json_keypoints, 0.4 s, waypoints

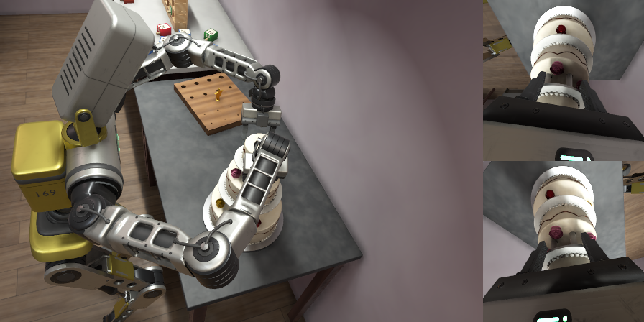R 471 -141 298, 10 30 -95, -96 29 -1, 67. L 509 -12 299, -7 -31 -95, 96 -27 1, 67. Base. Camera 139 -684 1062, 30 60 -74, 95 -29 14
{"right": {"points": [458.9, -177.5, 412.1, 512.9, -153.6, 298.9, 429.4, -128.4, 298.0]}, "left": {"points": [517.7, 25.2, 413.2, 550.5, -23.5, 299.9, 466.9, 0.1, 298.9]}, "base": [0.0, 0.0, 0.000]}

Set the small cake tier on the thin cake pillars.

{"right": {"points": [457.7, -175.9, 411.4, 517.2, -151.7, 299.0, 423.8, -124.3, 297.6]}, "left": {"points": [515.9, 22.6, 412.1, 553.2, -28.9, 299.4, 460.2, -1.7, 297.8]}, "base": [0.2, 0.0, 0.000]}
